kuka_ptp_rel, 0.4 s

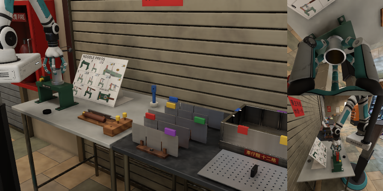R joints -70 17 130 1 32 -169, 192 373 217, 0 1 -100, -52 -86 0, 66, tips 0 -40 146, 38 -12 147, 24 33 147, -24 33 147, -39 -13 147. Torso joints 815. Base. Camera 680 -1350 615, 2 95 -31, 100 -3 -2

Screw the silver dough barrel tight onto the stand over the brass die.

PTP_REL {A1 -0.06, A2 0.14, A3 -0.04, A4 -0.07, A5 -0.04, A6 4.17}
GRIP(52.0)
SET_thumb({thumb_x 0.0, thumb_y 4.9, thumb_z 0.1})
SET_index({index_x -6.6, index_y 2.4, index_z 0.0})
SET_middle({middle_x -4.9, middle_y -6.3, middle_z 0.1})
SET_ring({ring_x 4.4, ring_y -6.0, ring_z 0.1})
SET_little({little_x 7.3, little_y 2.9, little_z 0.1})
